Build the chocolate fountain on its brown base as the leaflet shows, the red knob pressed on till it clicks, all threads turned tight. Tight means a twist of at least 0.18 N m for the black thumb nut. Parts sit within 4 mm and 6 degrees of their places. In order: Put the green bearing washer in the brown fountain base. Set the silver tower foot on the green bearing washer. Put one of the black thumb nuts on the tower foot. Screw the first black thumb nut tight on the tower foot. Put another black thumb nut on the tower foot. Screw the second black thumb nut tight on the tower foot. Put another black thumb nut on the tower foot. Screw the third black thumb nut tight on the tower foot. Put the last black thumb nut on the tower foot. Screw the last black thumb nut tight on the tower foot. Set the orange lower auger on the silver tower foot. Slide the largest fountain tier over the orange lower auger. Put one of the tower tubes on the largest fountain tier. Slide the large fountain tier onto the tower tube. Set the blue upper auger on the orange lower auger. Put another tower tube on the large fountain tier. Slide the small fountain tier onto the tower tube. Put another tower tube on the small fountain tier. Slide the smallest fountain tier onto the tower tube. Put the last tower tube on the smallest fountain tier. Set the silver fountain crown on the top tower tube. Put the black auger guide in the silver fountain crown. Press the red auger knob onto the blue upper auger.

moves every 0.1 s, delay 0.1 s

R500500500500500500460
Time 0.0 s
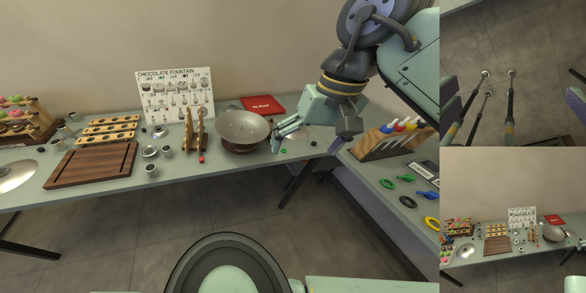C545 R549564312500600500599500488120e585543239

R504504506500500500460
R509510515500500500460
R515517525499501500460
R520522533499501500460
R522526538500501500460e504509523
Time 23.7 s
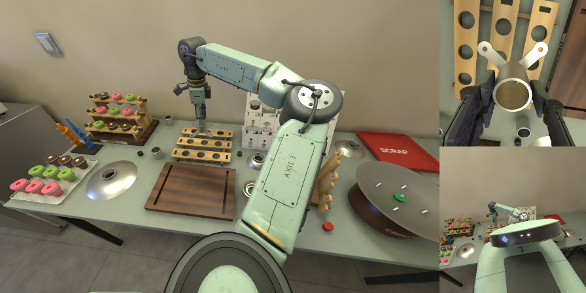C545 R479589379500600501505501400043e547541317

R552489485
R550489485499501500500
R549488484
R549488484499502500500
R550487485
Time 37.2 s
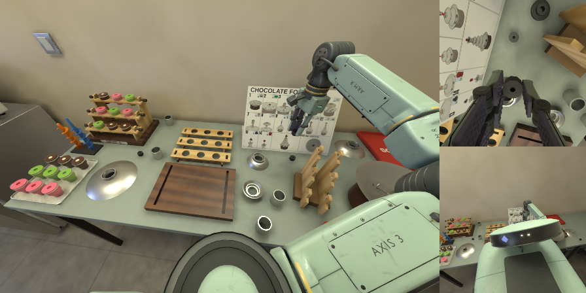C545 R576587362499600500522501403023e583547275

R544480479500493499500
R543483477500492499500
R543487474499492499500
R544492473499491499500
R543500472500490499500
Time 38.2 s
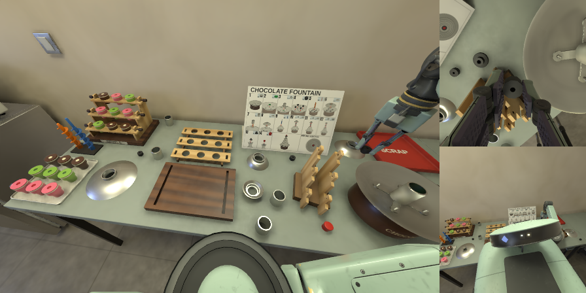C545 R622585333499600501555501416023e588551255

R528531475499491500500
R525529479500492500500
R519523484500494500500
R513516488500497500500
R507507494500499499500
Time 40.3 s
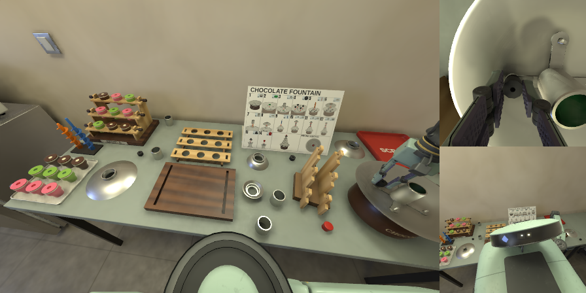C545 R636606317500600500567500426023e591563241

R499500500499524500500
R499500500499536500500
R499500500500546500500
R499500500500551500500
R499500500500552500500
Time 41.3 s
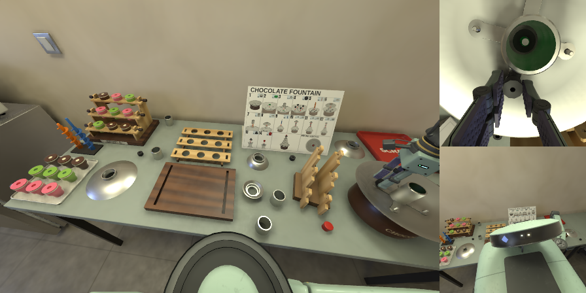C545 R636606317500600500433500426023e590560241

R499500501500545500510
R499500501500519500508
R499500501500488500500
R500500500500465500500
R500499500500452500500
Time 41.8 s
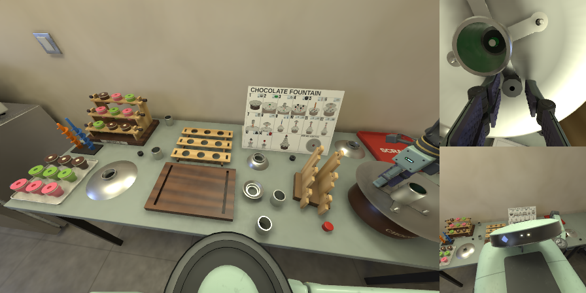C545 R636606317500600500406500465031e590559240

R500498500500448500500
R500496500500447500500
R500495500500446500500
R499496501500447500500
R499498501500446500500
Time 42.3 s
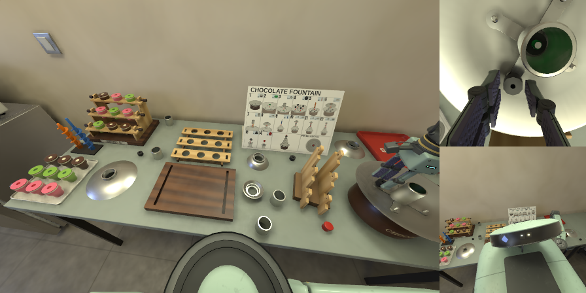C545 R636605317500600500465500406031e590560241

R500500500499448500500
R501503500499447500500
R501506500500451500486
R500505499500480500500
R500501499500512500500
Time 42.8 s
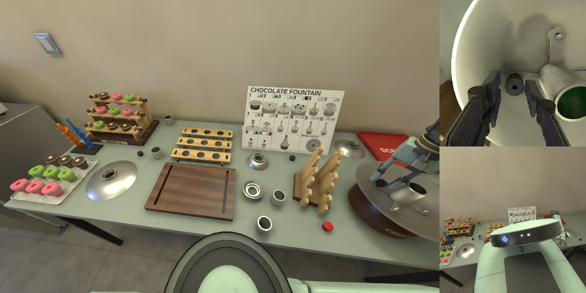C545 R636605318500600500560500420031e591562242

R500500500500535500500
R499500501500548500500
R499500501501553500500
R499500501501555500492
R499500501500555500500
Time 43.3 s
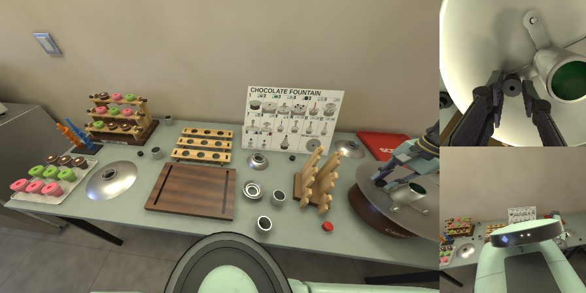C545 R636605317500600500522500402023e591561241

R500500501500554500500
R500500501500555500500
R500500501500554500500
R500500501500553500500
R500500501500549500510
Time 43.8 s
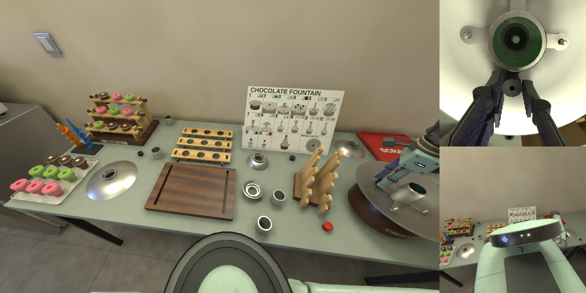C545 R636605317500600500428500430023e590559241

R500500501500520500508
R500500500500488500500
R500500500500465500500
R500500500500453500500
R500499500500447500500
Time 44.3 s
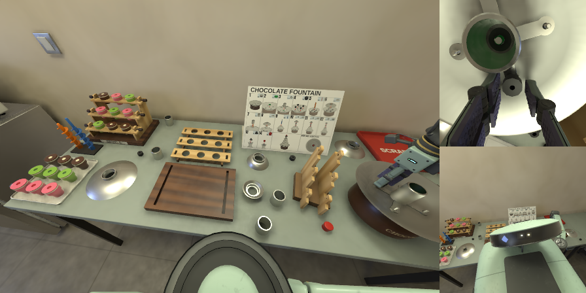C545 R636605317500600500413500451031e590558241

R500497499500447500500
R500495500500447500500
R500496501500447500500
R499498501500446500500
R500500500500447500500
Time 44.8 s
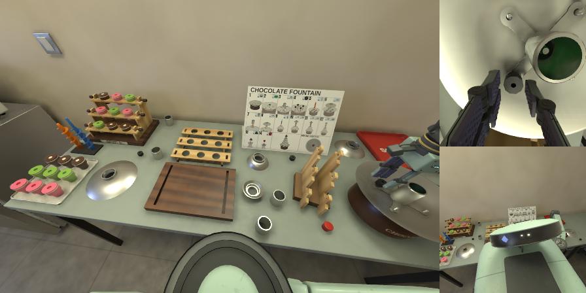C545 R636604318500600500495500400031e590560241

R500503500500447500500
R500506500500452500486
R500505499500479500500
R501502499500512500500
R500501500500535500500
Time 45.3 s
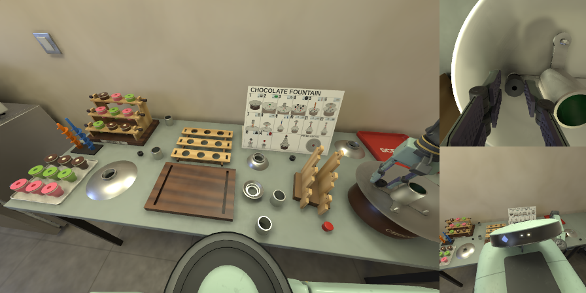C545 R636605317500600500568500427027e591562241

R500501501500548500500
R500501501500552500500
R500500501500553500492
R500500501500554500500
R500501501500551500500
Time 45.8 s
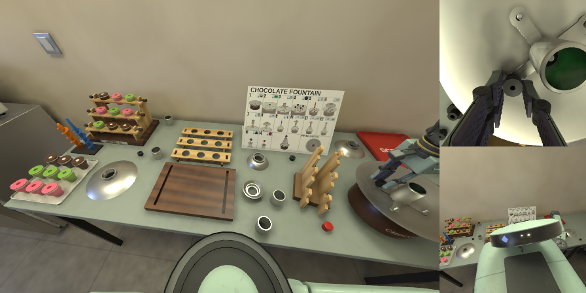C545 R636605317500600500490500400023e590561241

R500500500500538500500
R500500500500525500500
R500500500500519500500
R499500500500518500500
R499500500500517500500
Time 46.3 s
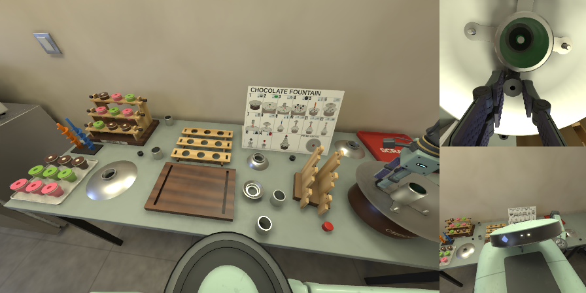C545 R636605317500600500434500425023e590559241

R500500500500520500500
R500500500500532500500
R500500500500543500500
R499500500500530500500
R499500500500511500500
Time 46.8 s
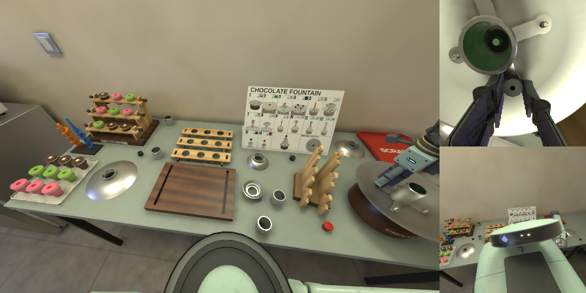C545 R636605317500600500404500472023e590558241

hold
hold
R499500500500488500510
R499500500500475500508
R499500500500462500500
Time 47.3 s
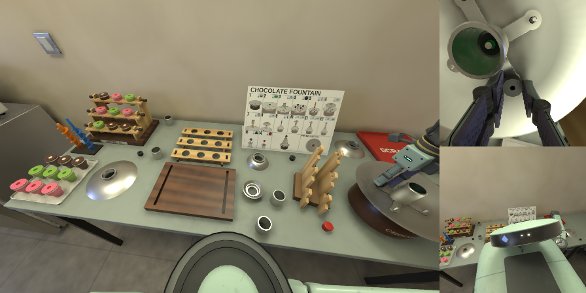C545 R636605317500600500403500476023e590557241

R500500500500451500500
R501499500500447500500
R500497500500447500500
R500495501500447500500
R499496501500446500500
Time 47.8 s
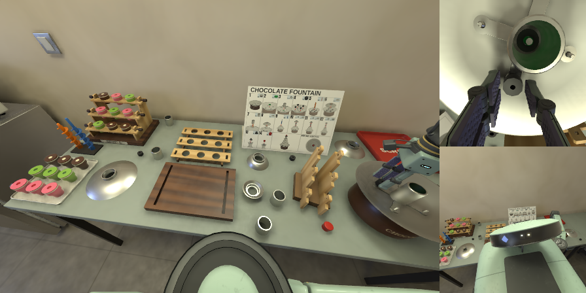C545 R636605317500600500456500410031e590559241

R500498501499447500500
R500500500499446500500
R500504500500446500500
R500507499500452500486
R501505499500480500500
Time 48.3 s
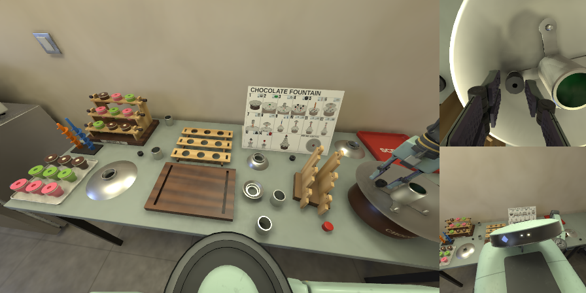C545 R636604318500600500544500410031e591561241

R501501499500512500500
R500500500500535500500
R499500501500548500500
R499500501501554500500
R499500501501553500492
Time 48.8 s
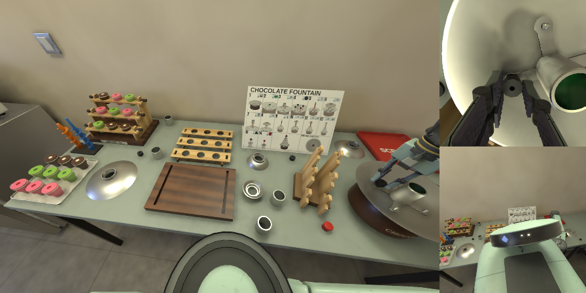C545 R636606317500600500530500405023e591561241

R499500501500553500500
R499500501500554500500
R499500501500554500500
R500500501500554500500e500500501
R500500501501553500500
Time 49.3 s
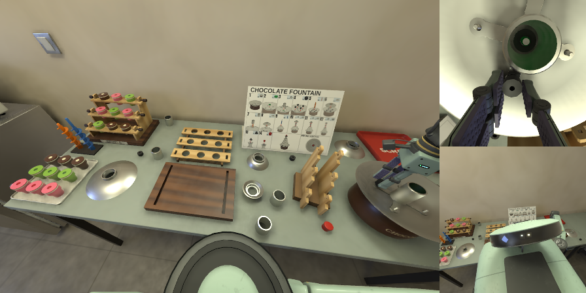C545 R636606317500600500443500418023e590559241

R500500501501547500510
R500500501500519500508
R500500501500488500500
R500500500500465500500
R500500499500452500500
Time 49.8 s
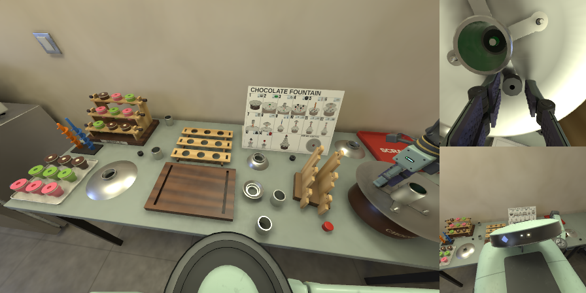C545 R636606317500600500406500465031e590559241

R500498500500448500500
R500496500500447500500
R500496500500446500500
R500497500500447500500
R499498501500446500500
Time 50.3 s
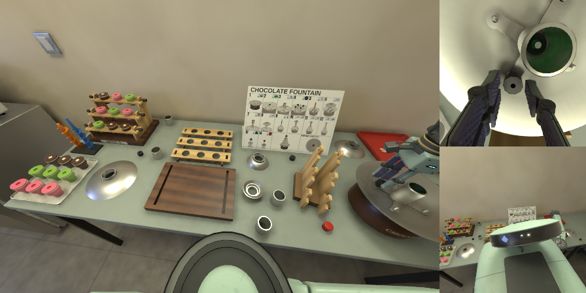C545 R636604317500600500465500406031e590560241

R499499501500447500500
R500503500500447500500
R501507500500451500486
R501506499500479500500
R501502499500511500500
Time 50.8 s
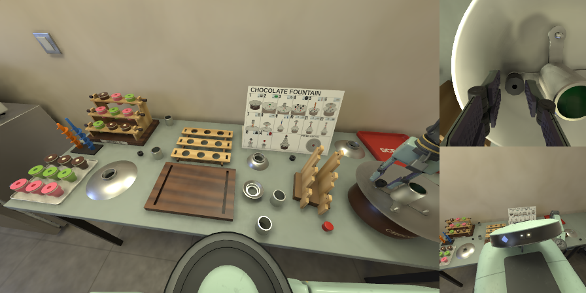C545 R636605318500600500560500420031e591562241

R500500499500535500500
R499500501500549500500
R499500501500554500500
R499500501500553500492
R499500501500554500500
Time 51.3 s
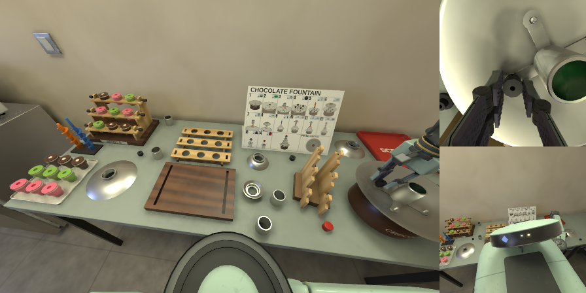C545 R636606317500600500520500402023e591562241

R500500501500554500500
R500500501500554500500
R499500501500553500500
R499500500500553500500
R499500500500547500510
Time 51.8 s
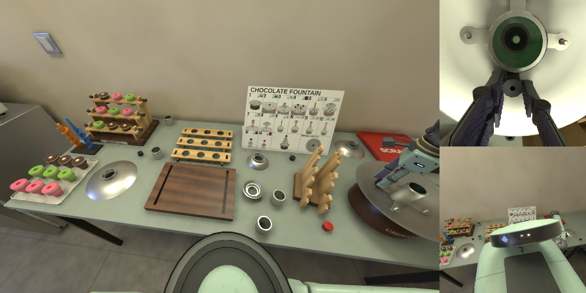C545 R636606317500600500428500431023e590559241

R499500500500520500508
R500500500500488500500
R501500500500465500500
R500500500500452500500
R500498500500448500500
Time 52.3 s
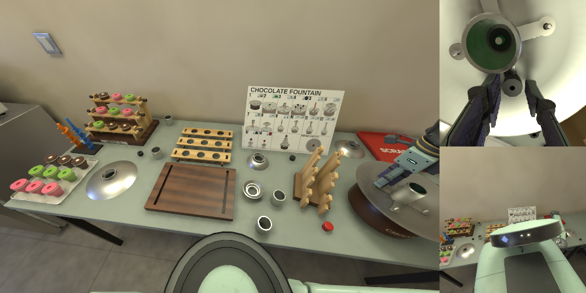C545 R636606317500600500409500458031e590559241

R500496500500446500500
R500495501500446500500
R499496501500447500500
R499497500500447500500
R500500500500447500500
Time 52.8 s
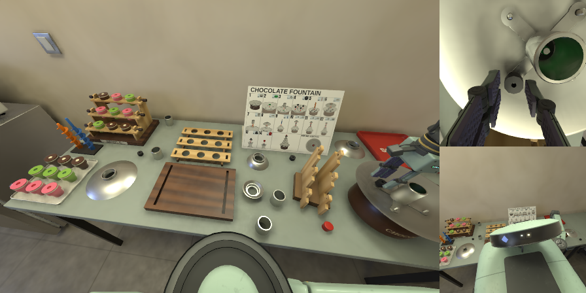C545 R636604318500600500496500400031e590560241

R500504500500446500500
R500507500499451500486
R501505499500480500500
R501502499500512500500
R500501500500536500500
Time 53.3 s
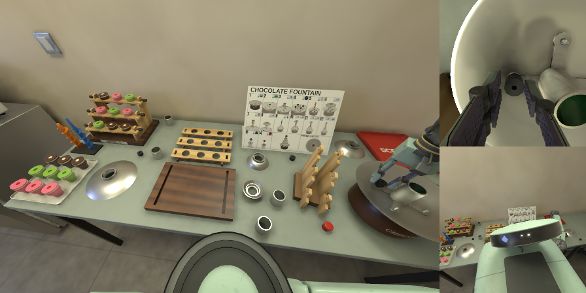C545 R636605317500600500569500428030e591562241

R499501501500549500500
R499501501500554500500
R499501501500554500492
R499501501500554500500
R500501501500555500500
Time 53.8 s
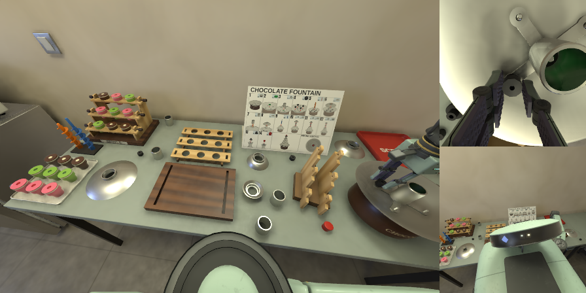C545 R636605317500600500492500400023e591561241

R500501501501555500500
R500501501501555500500
R500501501500553500500e500500500
R500501501500549500500
R500501501500530500500
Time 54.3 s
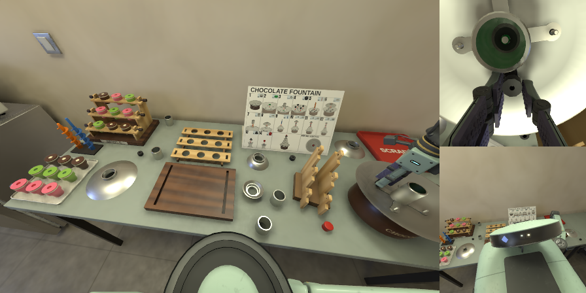C545 R636606317500600500415500447023e590559241

R500501501500512500500
hold
hold
R500501500500488500510
R500501500500475500508
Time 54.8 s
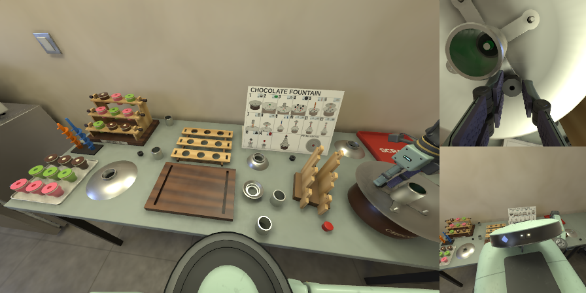C545 R636606317500600500402500482023e590559241

R500501501500462500500
R500499500500452500500
R500497500500448500500
R500496500500447500500
R500496500500447500500
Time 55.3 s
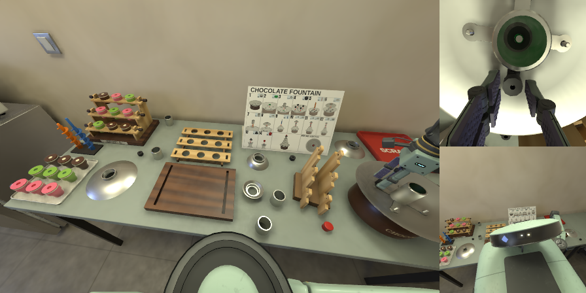C545 R636606317500600500432500427031e590560241

R500496500500446500500
R499497501500446500500
R499500500500447500500
R500504500500446500500
R501507500500453500486
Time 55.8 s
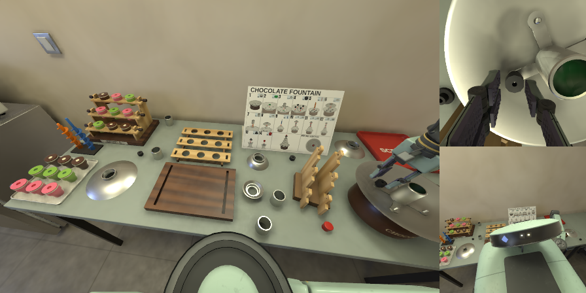C545 R636604317500600500535500406031e591561241

R501505500500480500500
R501502499500511500500
R499501500500535500500
R499501501500549500500
R499501501500554501500
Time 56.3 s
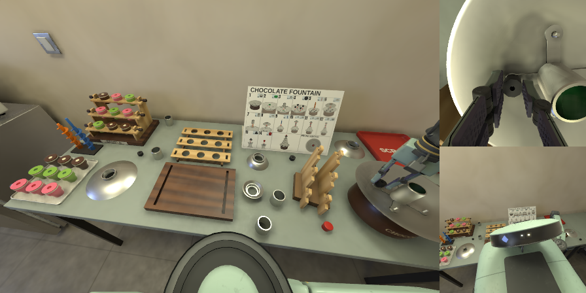C545 R636606317500600500549500413024e591562241

R499501501500555501492
R499501501500554500500
R499501501500554500500
R499501501500555500500
R499501501500554500500
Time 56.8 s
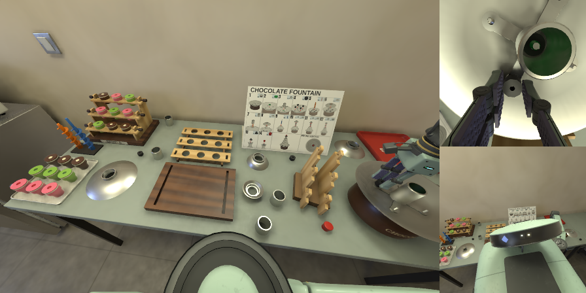C545 R636606317500600500452500412023e590560241

R499501501500554500500
R499501501500548500510
R499501501500521500508
R500501501500488500500
R500500500501465500500
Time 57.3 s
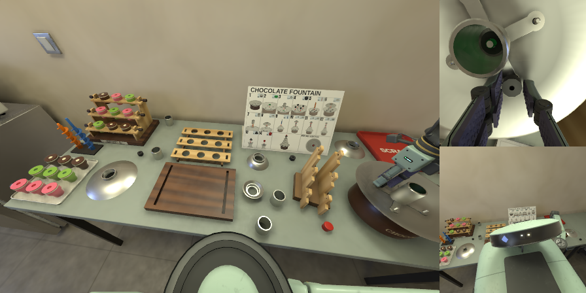C545 R636606317500600500403500474026e590559241

R500499500500452500500
R500497499500447500500
R500496500500446500500
R500495500500447500500
R500495501500446500500
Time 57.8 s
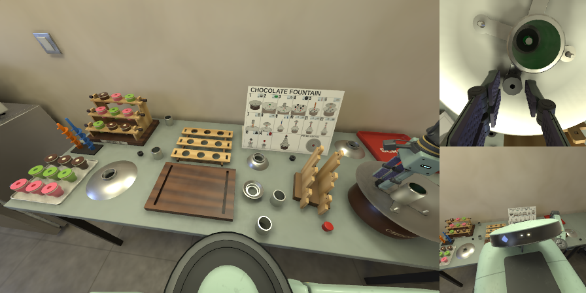C545 R636605317500600500447500415031e590560241

R500497501500447500500
R500500500500446500500
R500505500500446500500
R500508500500453500486
R500506500500480500500
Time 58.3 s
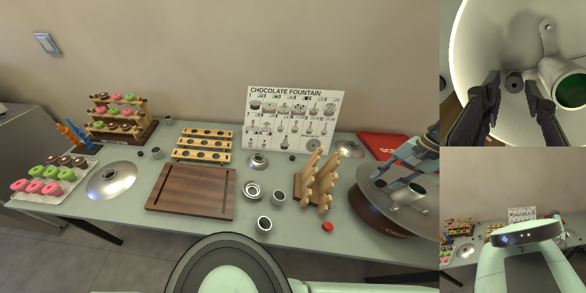C545 R636605317500600500553500415031e591562241

R501502499500512500500
R500501500500536500500
R499501501500549500500
R499501501500552500500
R499501501500553500492
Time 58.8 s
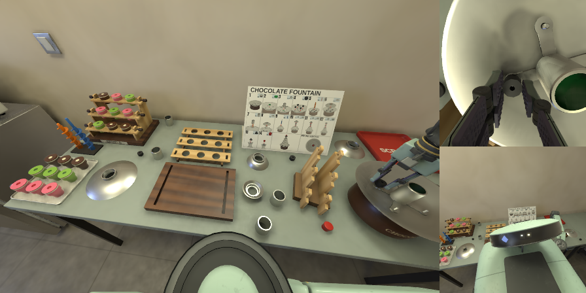C545 R636606317500600500529500404023e591562241

R499501501500554500500e500501500
R499501501500554500500
R499501501500554500500
R499501501500553500500
R499501501501553500504
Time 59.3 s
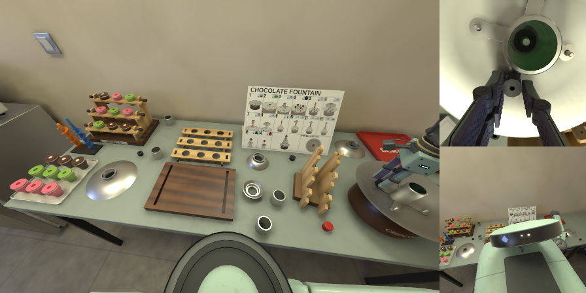C545 R636606317500600500435500424023e591561241

R500501501501548500510
R500501501500521500508
R500500500500488500500
R500499500500465500500
R500499500500452500500
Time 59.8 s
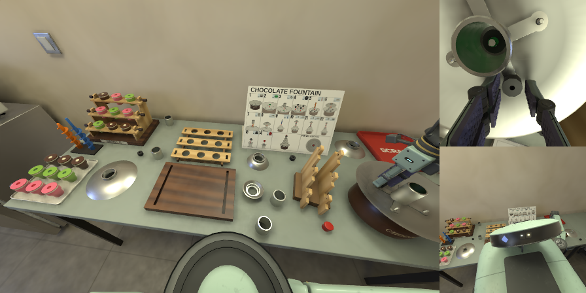C545 R636606317500600500405500470031e590560241

R500498500500447500500
R500496500500446500500
R500495500500446500500
R499495501500447500500
R499497501500446500500
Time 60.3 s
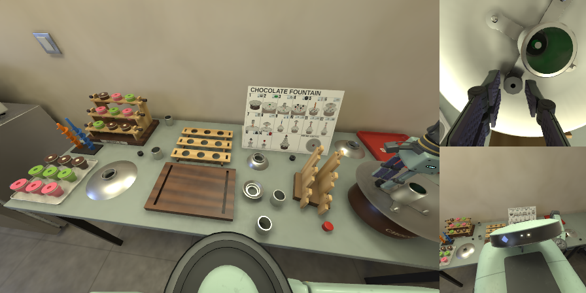C545 R636604317500600500474500403031e591561241

R500500500500447500500
R501505500500446500500
R500508500500451500486
R500506500500480500500
R501502499500513500500
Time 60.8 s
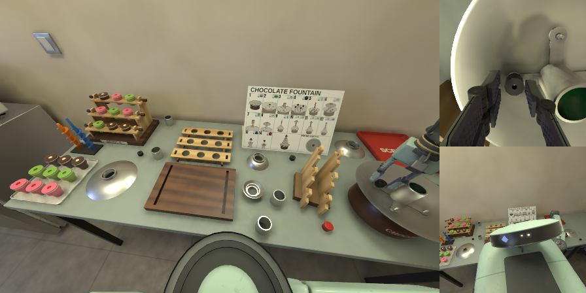C545 R636605318500600500567500426031e591563241

R500500499500535500500
R499500500500548500500
R499500500500552500500
R499500501500554500492
R499500501500555500500
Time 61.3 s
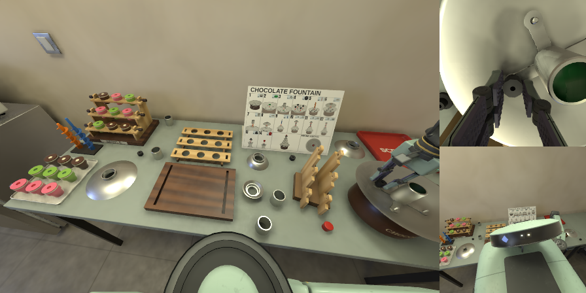C545 R636606317500600500512500401023e591562241

R499500501500553500500
R499500500500555500500
R499500500500555500500
R499500501500554500500
R499500501500550500500
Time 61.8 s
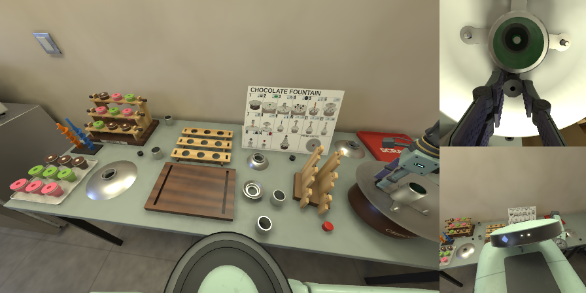C545 R636606317500600500428500430023e590560241

R499500501500531500500
hold
R499500501500502500500
hold
hold
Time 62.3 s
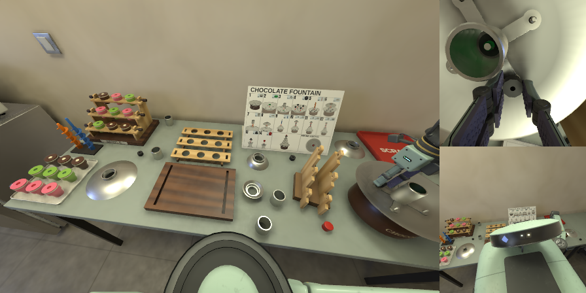C545 R636606317500600500402500482023e590559241

R499500501500489500510
R499500501500476500508
R499500501500462500500
R500499500500452500500
R500497499500447500500
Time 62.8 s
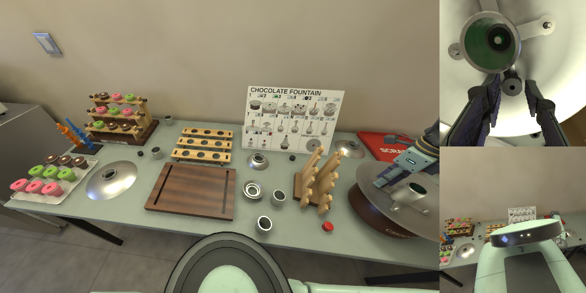C545 R636606317500600500413500451031e590560241

R500495500500446500500
R500495500500446500500
R499496501500446500500
R500497501500447500500
R500500500500447500500
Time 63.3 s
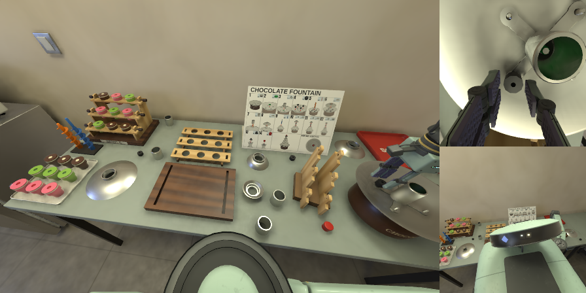C545 R636604317500600500485500401031e591561241

R500505500500447500500
R500508500500451500486
R501506500500480500500
R501502499500512500500
R499501501500535500500
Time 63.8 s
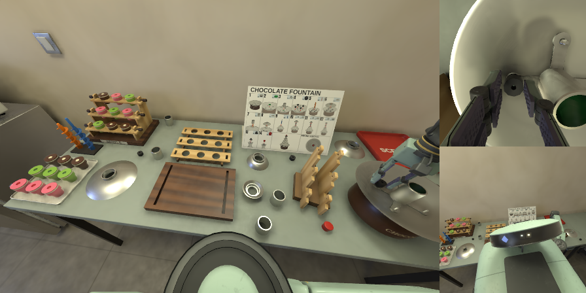C545 R636606317500600500568500427025e591563241

R499501501500548500500
R499501501500553500500e500501500
R499501501500554500492
R499501501500554500500
R499501501500555500500
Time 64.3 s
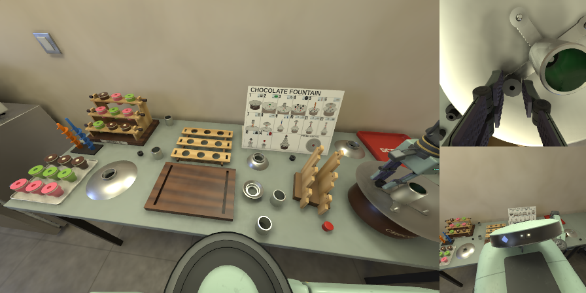C545 R636606317500600500501500400023e591562241

R499501501501555500500
R500501501501555500500
R500501501500555500500
R500501501500548500510
R500501501500520500508
